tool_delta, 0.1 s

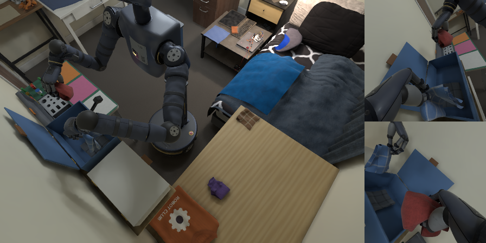R -650 806 563, -9 93 -36, -23 -37 -90, 18, tips 14 32 125, 21 65 125, 4 64 125, -13 59 122, -28 61 110. L -457 767 336, -10 99 1, 96 10 -26, 0, tips 15 -37 126, 23 -51 126, 5 -52 127, -12 -44 120, -27 -49 109. Base. Camera 1310, -3 90 44, 100 3 0

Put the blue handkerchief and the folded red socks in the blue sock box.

R493499500499501499497t500502500i500499500m500499499r500500500l500500500 L498485507494501514500t505462480i496520490m500512494r500501499l499499500 B500500500
